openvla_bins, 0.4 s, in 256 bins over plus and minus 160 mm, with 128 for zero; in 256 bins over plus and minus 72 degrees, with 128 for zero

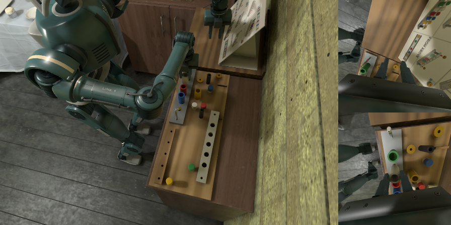R 73 -169 1014, 7 49 87, 99 7 -12, 29. L 211 -354 1025, 7 49 87, 100 0 -8, 32. Base. Camera 917, -7 -49 -87

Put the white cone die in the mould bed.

129 132 137 128 128 128 0 128 128 128 128 128 128 75 128 128 128
